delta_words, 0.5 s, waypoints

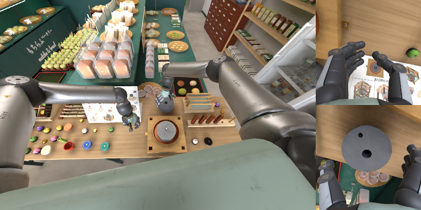R 67 708 511, 1 100 0, -90 1 -43, 126, tips 0 -87 138, 23 85 140, 0 85 140, -23 85 140. L -173 691 289, 0 100 -1, -98 0 -19, 16, tips 0 18 145, 23 -16 146, 0 -16 146, -23 -17 146. Base. Camera 801, 0 84 55, 100 0 0

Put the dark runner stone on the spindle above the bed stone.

R right 3 down 45 away 2 ccw 1t500501500i500500500m500500500r500500500 L right 0 open 1t500500500i500499500m500500500r500500500 B500500500
